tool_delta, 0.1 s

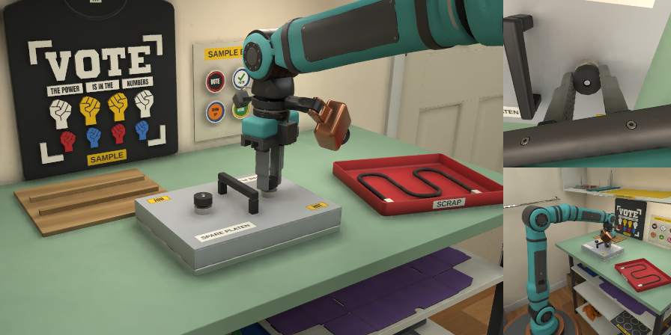R 38 357 927, 0 100 0, 60 0 80, 29. Camera 432, 1 34 94, 100 -2 0

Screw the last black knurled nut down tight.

R500500500500499502472
